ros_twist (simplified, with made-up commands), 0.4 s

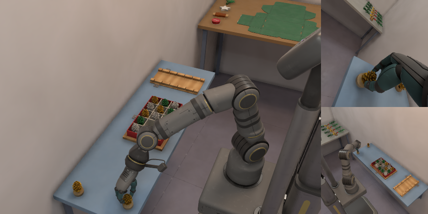R 369 347 47, 1 0 -100, 37 93 0, 13, tips 13 21 104, 13 56 106, 6 36 57. Base. Camera 13 876 966, 31 -69 -65, -91 -41 0

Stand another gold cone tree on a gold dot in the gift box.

twist: {linear: {x: 0.011, y: -0.117, z: 0.098}, angular: {x: 0.00, y: 0.00, z: -0.19}}
gripper: {position: 0.000}
thumb: {thumb_x: 0.000, thumb_y: 0.000, thumb_z: 0.000}
index: {index_x: 0.000, index_y: 0.000, index_z: 0.000}
middle: {middle_x: 0.000, middle_y: 0.000, middle_z: -0.007}
cmd_vel: {linear: {x: 0.000, y: 0.000}, angular: {z: 0.000}}
